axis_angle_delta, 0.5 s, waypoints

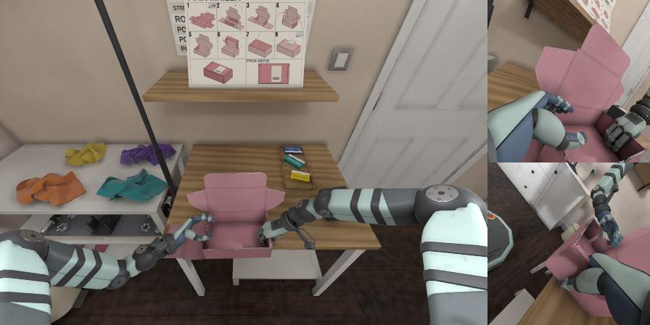R 443 -96 796, 1 -1 -100, -1 100 -1, 7, tips 13 41 104, 17 60 105, 3 62 105, -10 60 102. L 452 115 869, 1 -98 -20, -100 0 -5, 44, tips 12 -14 104, 17 -67 107, 5 -75 105, -5 -84 102. Base. Head 0 42. Camera 134 0 1456, 74 0 -67, 0 -100 0

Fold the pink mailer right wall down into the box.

right position: -0.1 0.0 -1.3; rotation: 0.99 0.10 0.02 6.5; gripper: 0.0; thumb: 0.1 0.7 -0.3; index: 0.0 0.1 0.0; middle: 0.0 0.1 0.0; ring: 0.0 0.0 0.0
left position: 0.0 0.1 -0.3; rotation: 0.08 0.99 -0.06 0.7; gripper: 4.4; thumb: 0.0 0.0 0.0; index: 0.0 0.1 0.0; middle: -0.1 0.0 0.0; ring: -0.2 0.1 0.0
base: 0.0 0.0 0.0
